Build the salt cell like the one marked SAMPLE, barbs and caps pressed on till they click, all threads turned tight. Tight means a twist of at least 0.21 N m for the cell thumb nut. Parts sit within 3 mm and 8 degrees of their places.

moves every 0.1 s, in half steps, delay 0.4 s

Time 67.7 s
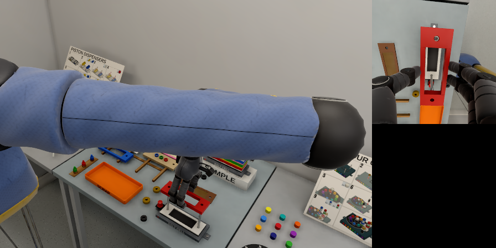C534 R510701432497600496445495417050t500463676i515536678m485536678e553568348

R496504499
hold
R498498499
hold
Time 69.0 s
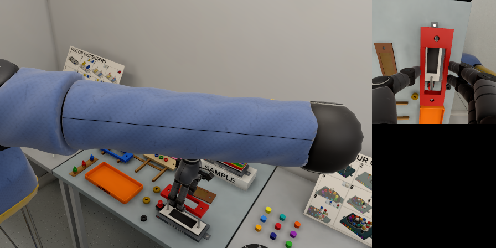C534 R510705432497600497445496417050t500463676i515536678m485536678e553570349

R498502499
hold
hold
R496494501496500493500
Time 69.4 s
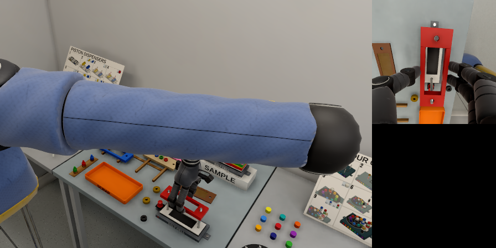C534 R509707432497600497445496417050t500463676i515536678m485536678e553571349

R495488503492500490500
R497490503494500492500
hold
R496500499
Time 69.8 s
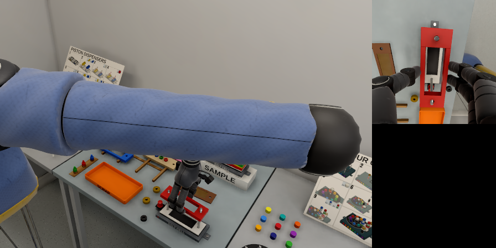C534 R510708432497600497445496417050t500463676i515536678m485536678e553572349

R496502499
R496502499
R496502499
hold
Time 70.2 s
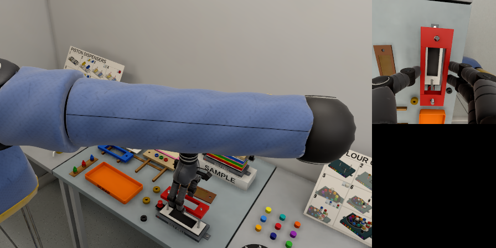C534 R510707432501600494444495417050t500463676i515536678m485536678e553571355

hold
hold
R498496499503502505500
R498494499506502508500
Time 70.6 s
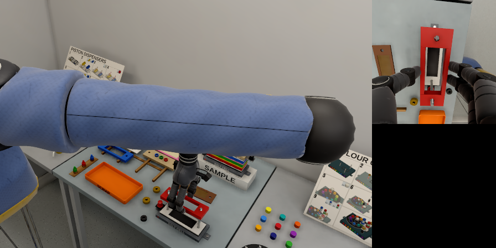C534 R509708432501600493444495417050t500463676i515536678m485536678e553571355

R499494498
hold
hold
R500498500
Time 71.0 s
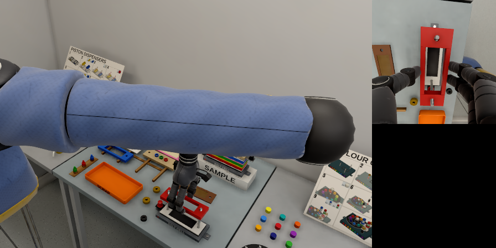C534 R509708432500600494444495417050t500463676i515536678m485536678e553571354

hold
hold
R494496498
R490496497500500500500
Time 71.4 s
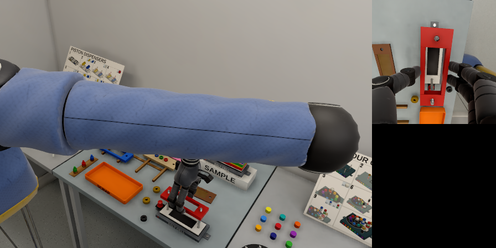C534 R510707432498600496444496417050t500463676i515536678m485536678e553572351

hold
hold
R497496497
R499496496
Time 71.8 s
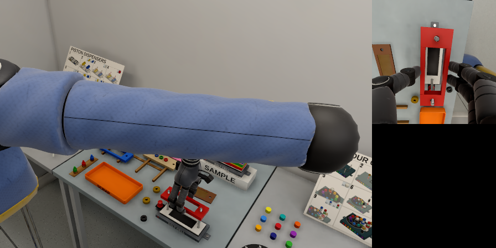C534 R510708432498600496444496417050t500463676i515536678m485536678e553572350

Re501496496
hold
R496498501
R495498505
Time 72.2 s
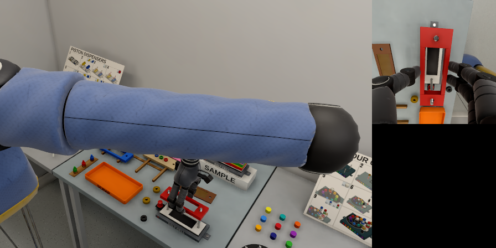C534 R509707432498600496444496417050t500463676i515536678m485536678e553572350

hold
hold
R498496499
hold
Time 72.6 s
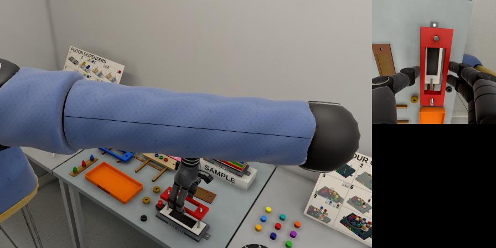C534 R509708432498600496444496417050t500463676i515536678m485536678e553571350

R497498497
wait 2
R498496499
R498498499
R498508499
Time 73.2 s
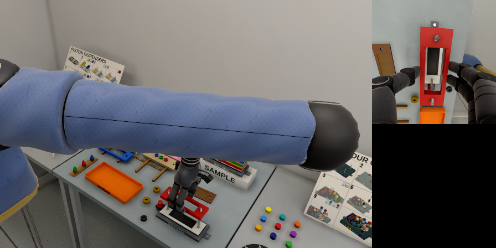C534 R509708432498600496444496417050t500463676i515536678m485536678e553571351

R496520499
R496532499
R496538499
R496544501
R496546499e501518511
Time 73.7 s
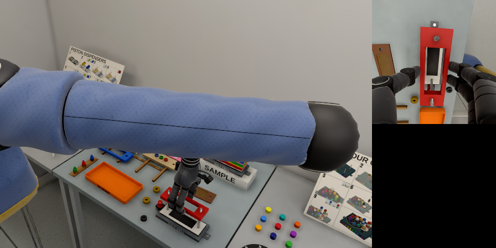C534 R510709432498600496444495417050t500463676i515536678m485536678e553572351

R498542499
R496532499
R496522499
R498514499
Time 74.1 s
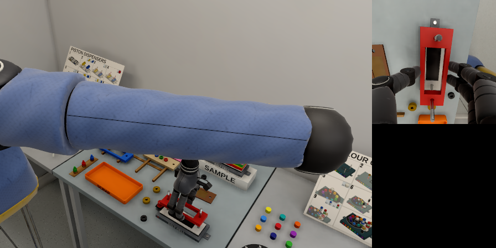C534 R509717432498600496444495417050t500463676i515536678m485536678e553576354

R496506499
R496500499t500515496i500488497m500488497
Rt500505499i500496499m500496499
Rt500499500i500501500m500501500
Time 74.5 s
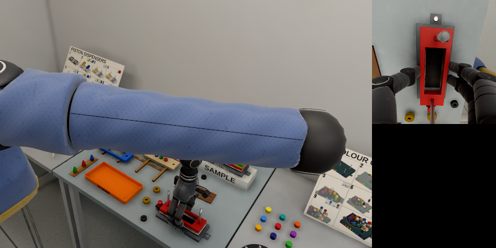C534 R509725432498600496444495417050t500463676i515536678m485536678e553579357

Rt500498500i500502500m500502500
Rt500497500i500503500m500503500
Rt500497500i500503500m500503500
Rt500497500
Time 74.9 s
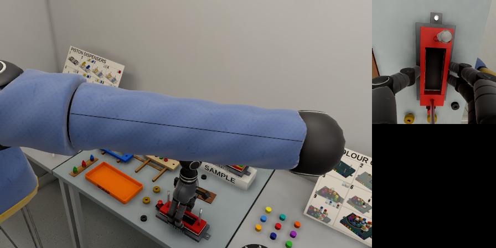C534 R509726432498600496444496417051t500462676i515537678m485537678e553580357

Rt500499500m500502500
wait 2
R498478501
R498454501
R494430507
R490414514
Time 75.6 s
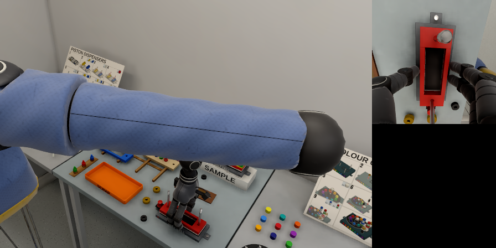C534 R509727432498600496444495417059t500458676i515540678m485541678e553580357

R482406530
R477408548
R468416566e500454562
R463432575e497456580
